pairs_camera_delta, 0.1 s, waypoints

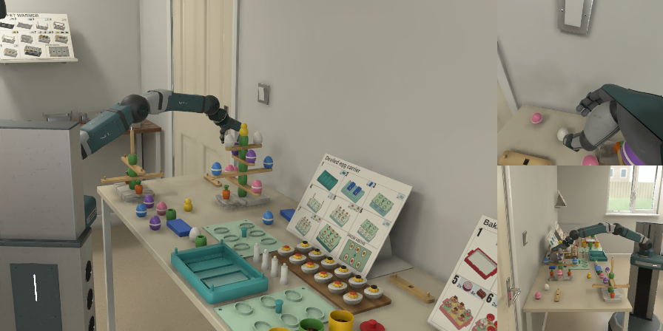R -74 -105 2327, -15 70 70, 97 -4 25, 50, tips 15 15 124, 21 80 125, 4 80 125. Base. Camera 745, 3 -96 -27

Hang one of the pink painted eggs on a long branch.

position x=-1 y=+0 z=+1 rotation rx=+0.1 ry=-0.1 rz=+0.0 grip=+1 thumb thumb_x=+0 thumb_y=+0 thumb_z=+0 index index_x=+0 index_y=+0 index_z=+0 middle middle_x=+0 middle_y=+0 middle_z=+0 | base forward=+11 left=+0 turn_left=-0.1
